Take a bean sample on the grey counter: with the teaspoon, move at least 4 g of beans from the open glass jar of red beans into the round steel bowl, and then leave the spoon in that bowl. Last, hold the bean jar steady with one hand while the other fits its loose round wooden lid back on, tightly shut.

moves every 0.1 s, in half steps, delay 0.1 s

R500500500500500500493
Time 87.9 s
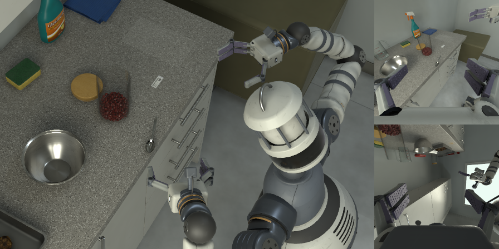C555 R562825526416512446553491416120e663858571 L526825447479542588598508519120e539849348

R498502503496506495500 L491506509498496499500
R493508510491514489474 L478516521495488496500
R486516517484526478500 L459530540495476494500
R478522524477538466477 L442544559491466491500
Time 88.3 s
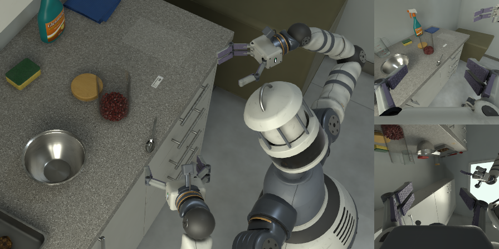C555 R561826527413516454543481412094e663857571 L521828451473545585596506527120e536846350

R475524528472546460500 L434554571492462494500
R473524530470550459500 L432558574492462497500
R475524531468552459500 L435560576497464500500
R476524530469552458500 L440560580499466504500
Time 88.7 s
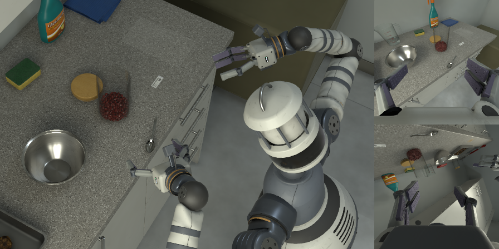C555 R556831533409535479503455411080e657849573 L507840466454551573586505551120e525838363

R476526530469552458500e439440510 L443562582503470507500e443482589
R476528530469552458500e435438505 L449562584506474512500e445496596
R476528530469552458500 L454564588509480514500e449512599
R477526528470550459500 L462562591514486515500
